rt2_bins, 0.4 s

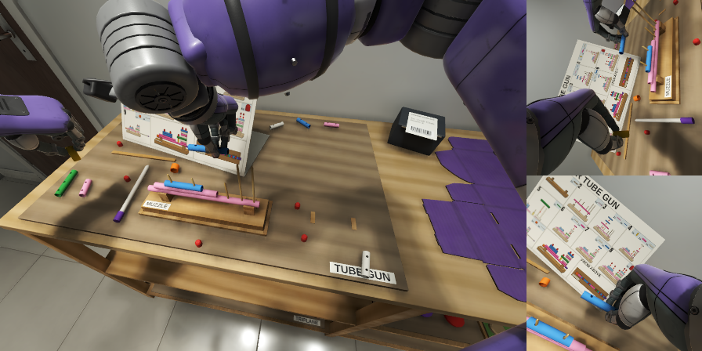R 495 -13 162, 1 -1 -100, 88 -47 1, 8, tips 15 35 124, 24 57 126, 7 59 125, -10 43 56. L 555 253 170, 42 18 -89, -39 92 0, 2, tips 14 -34 124, 16 -57 126, 7 -44 68, -10 -41 60. Base. Head -15 49. Camera 179 -20 428, 63 -17 -75, -26 -97 0

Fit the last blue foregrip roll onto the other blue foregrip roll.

0 112 169 116 128 129 137 255 128 128 128 128 128 128 128 128 128 128 128 128 130 121 133 130 121 104 255 129 128 128 128 127 128 128 128 127 128 128 127 128 128 128 128 128
